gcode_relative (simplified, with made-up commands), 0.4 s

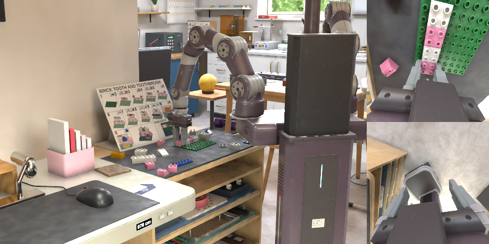R 313 -233 856, -1 0 -100, -33 -95 0, 94. L 362 397 754, 0 0 -100, -74 -68 0, 30. Base. Camera -1666 717 1319, 96 -16 -23, -16 -99 0

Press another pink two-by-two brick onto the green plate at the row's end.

T2 G91 G1 X0.1 Y0.2 Z0.8 A0.0 B0.0 C0.0 S42.5
